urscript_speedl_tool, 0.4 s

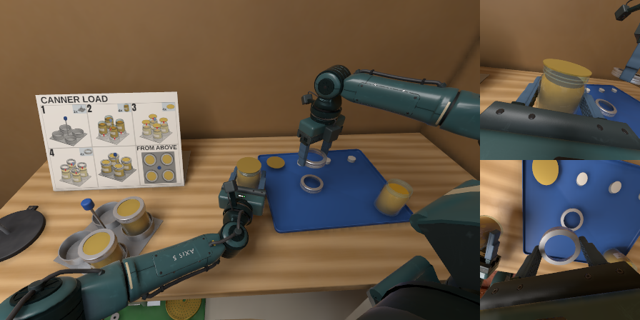R 204 391 476, 1 100 -1, 87 -1 49, 72. L 27 433 451, 23 0 97, 97 1 -23, 67. Base. Head -27 40. Camera 546, 0 65 76, 100 0 0

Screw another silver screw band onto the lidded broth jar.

speedl(in_tool([0.068, -0.215, -0.083, 0.02, 0.01, -0.69]), a=5) # right
rq_move(112) # right
speedl(in_tool([0.000, 0.000, 0.000, 0.00, 0.00, 0.00]), a=5) # left
rq_move(123) # left
set_base([0.000, 0.000, 0.000])
set_head([0.00, 0.00])
